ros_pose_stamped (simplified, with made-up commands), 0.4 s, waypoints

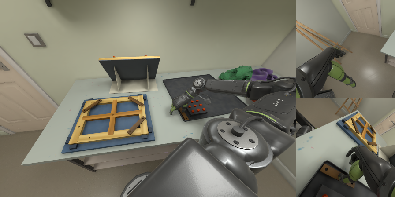R 273 -445 22, 0 0 -100, 40 92 -1, 44, tips 15 7 120, 15 88 121, 6 43 74, -10 40 66, -21 39 60. L 297 448 422, 0 0 -100, -82 -57 0, 96, tips 15 12 123, 21 -106 124, 4 -106 125, -13 -107 122, -28 -104 102. Base. Head -38 45. Camera 83 -51 548, 55 -44 -71, -62 -78 0
right_pose: {position: {x: 0.2732, y: -0.4454, z: 0.0223}, orientation: {x: -0.203, y: -0.979, z: 0.003, w: 0.002}}
right_gripper: {position: 0.0440}
right_thumb: {thumb_x: 0.0149, thumb_y: 0.0065, thumb_z: 0.1201}
right_index: {index_x: 0.0150, index_y: 0.0876, index_z: 0.1213}
right_middle: {middle_x: 0.0063, middle_y: 0.0433, middle_z: 0.0741}
right_ring: {ring_x: -0.0098, ring_y: 0.0399, ring_z: 0.0658}
right_little: {little_x: -0.0214, little_y: 0.0392, little_z: 0.0596}
left_pose: {position: {x: 0.2967, y: 0.4481, z: 0.4218}, orientation: {x: 0.887, y: -0.461, z: 0.002, w: 0.001}}
left_gripper: {position: 0.0960}
left_thumb: {thumb_x: 0.0150, thumb_y: 0.0120, thumb_z: 0.1231}
left_index: {index_x: 0.0211, index_y: -0.1057, index_z: 0.1242}
left_middle: {middle_x: 0.0040, middle_y: -0.1062, middle_z: 0.1253}
left_ring: {ring_x: -0.0125, ring_y: -0.1069, ring_z: 0.1215}
left_little: {little_x: -0.0281, little_y: -0.1044, little_z: 0.1022}
base: {forward: 0.0000, left: 0.0000, turn_left: 0.000}
head: {pan: -0.670, tilt: 0.786}

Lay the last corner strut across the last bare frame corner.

right_pose: {position: {x: 0.2894, y: -0.4547, z: 0.0180}, orientation: {x: -0.203, y: -0.979, z: 0.003, w: 0.001}}
right_gripper: {position: 0.0435}
right_thumb: {thumb_x: 0.0147, thumb_y: 0.0071, thumb_z: 0.1197}
right_middle: {middle_x: 0.0063, middle_y: 0.0434, middle_z: 0.0738}
right_ring: {ring_x: -0.0098, ring_y: 0.0399, ring_z: 0.0659}
right_little: {little_x: -0.0210, little_y: 0.0393, little_z: 0.0593}
left_pose: {position: {x: 0.2957, y: 0.4495, z: 0.4215}, orientation: {x: 0.887, y: -0.461, z: 0.002, w: 0.002}}
base: {forward: -0.0001, left: -0.0001, turn_left: 0.000}
